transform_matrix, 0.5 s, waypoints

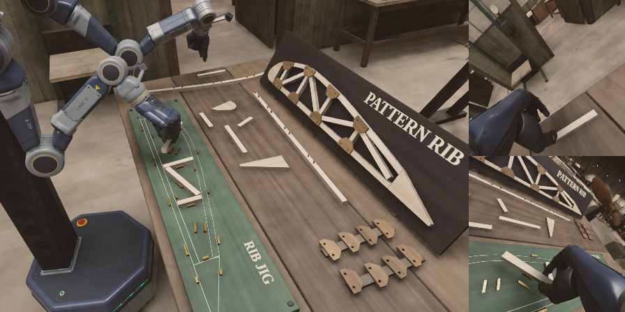R 437 -178 79, 0 0 -100, 94 -34 0, 2, tips 15 34 124, 16 57 125, 7 45 63, -10 43 56, -22 42 51. L 562 371 90, 0 0 -100, 25 -97 0, 16, tips 15 -25 124, 15 -69 126, 6 -44 74, -10 -40 66, -21 -39 59. Base. Camera 532 -1007 659, 8 78 -62, 99 -12 -2
right matrix: 0.342 0.940 0.004 0.437 0.940 -0.342 0.001 -0.178 0.002 0.003 -1.000 0.079; gripper: 0.002; thumb: 0.015 0.034 0.124; index: 0.016 0.057 0.125; middle: 0.007 0.045 0.063; ring: -0.010 0.043 0.056; little: -0.022 0.042 0.051
left matrix: 0.968 0.251 -0.002 0.562 0.251 -0.968 0.004 0.371 -0.001 -0.005 -1.000 0.090; gripper: 0.016; thumb: 0.015 -0.025 0.124; index: 0.015 -0.069 0.126; middle: 0.006 -0.044 0.074; ring: -0.010 -0.040 0.066; little: -0.021 -0.039 0.059
base: 0.000 0.000 0.000

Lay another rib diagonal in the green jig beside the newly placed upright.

right matrix: 0.341 0.940 0.004 0.437 0.940 -0.341 -0.001 -0.175 0.000 0.004 -1.000 0.080; gripper: 0.000; thumb: 0.017 0.050 0.119; index: 0.019 0.041 0.119; little: -0.021 0.042 0.051
left matrix: 0.968 0.252 -0.002 0.562 0.252 -0.968 0.003 0.374 -0.002 -0.003 -1.000 0.089; gripper: 0.017; thumb: 0.015 -0.024 0.124
